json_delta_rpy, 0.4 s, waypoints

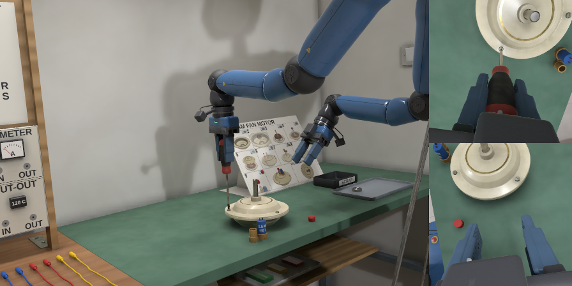R 468 -214 166, 33 58 -74, 87 -50 0, 50. L 618 18 210, 0 0 -100, -89 46 0, 30. Base. Camera -78 1168 438, 53 -84 -14, -85 -53 -6

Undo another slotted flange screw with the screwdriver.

{"right": {"position": {"x": 0.4, "y": -0.1, "z": -0.1}, "rotation": {"roll": 0.1, "pitch": 0.0, "yaw": 0.0}}, "left": {"position": {"x": 0.2, "y": 0.3, "z": -3.3}, "rotation": {"roll": -0.1, "pitch": 0.0, "yaw": 11.9}, "grip": 0.00}, "base": {"forward": 0.1, "left": -0.1, "turn_left": 0.0}}
